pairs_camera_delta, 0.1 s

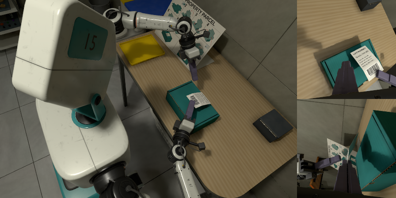R 200 21 876, 35 -73 58, -15 57 81, 0. L 226 -103 927, 31 77 56, 18 53 -83, 0. Base. Camera 891, 5 -53 -85

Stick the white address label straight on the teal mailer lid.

R: position x=+0 y=+3 z=+4 rotation rx=+0.0 ry=-0.1 rz=-0.2 grip=-1 | L: position x=+3 y=+7 z=-1 | base forward=+0 left=+0 turn_left=+0.0
